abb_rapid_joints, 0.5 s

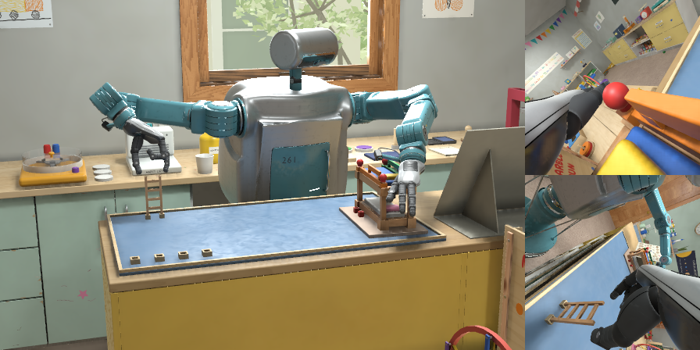R joints 97 128 -69 110 140 -84 -104, 287 -502 147, 43 -6 -90, 14 99 0, 36, tips 15 12 125, 15 82 125, 6 43 75. L joints 116 8 -113 55 97 -33 20, 738 -1 70, 16 -10 -98, -83 52 -19, 30, tips 55 -104 75, 27 -143 97, 5 -153 102. Torso joints 176. Base. Camera 2159 -974 591, -89 38 -24, 39 92 -1
T_ROB_R: MoveAbsJ [96.6,127.6,-68.8,110.0,140.1,-84.0,-103.8], vmax, fine, tool0;
T_ROB_R: g_MoveTo 36.1;
T_ROB_R: Set_thumb [15.0,11.6,124.7];
T_ROB_R: Set_index [15.5,82.1,125.5];
T_ROB_R: Set_middle [6.1,43.4,74.5];
T_ROB_L: MoveAbsJ [116.1,7.7,-113.2,55.1,96.8,-32.9,20.4], vmax, fine, tool0;
T_ROB_L: g_MoveTo 29.6;
T_ROB_L: Set_thumb [55.1,-103.6,74.7];
T_ROB_L: Set_index [26.7,-143.2,97.1];
T_ROB_L: Set_middle [4.5,-153.2,102.0];
Set_torso [176.1];
Set_base [0.0,0.0,0.0];

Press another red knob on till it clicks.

T_ROB_R: MoveAbsJ [96.7,127.6,-68.6,110.0,140.2,-84.1,-103.8], vmax, fine, tool0;
T_ROB_R: g_MoveTo 36.3;
T_ROB_R: Set_thumb [15.1,11.5,124.7];
T_ROB_R: Set_index [15.4,82.3,125.5];
T_ROB_R: Set_middle [6.1,43.4,74.2];
T_ROB_L: MoveAbsJ [116.6,10.0,-108.3,58.1,98.0,-31.5,15.0], vmax, fine, tool0;
T_ROB_L: g_MoveTo 29.1;
T_ROB_L: Set_index [26.8,-143.1,97.7];
T_ROB_L: Set_middle [4.7,-152.9,101.4];
Set_base [-0.1,-0.1,0.0];
